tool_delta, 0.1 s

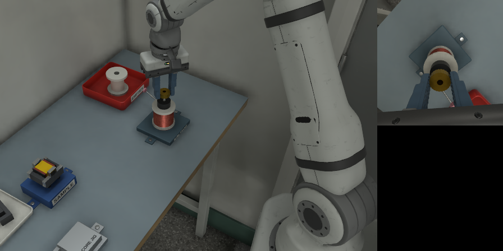R -26 693 833, 1 100 -1, -92 0 -40, 29. Base. Camera 821, 4 70 72, 100 -5 0

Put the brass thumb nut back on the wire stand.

R499501505500500500471 B500500500
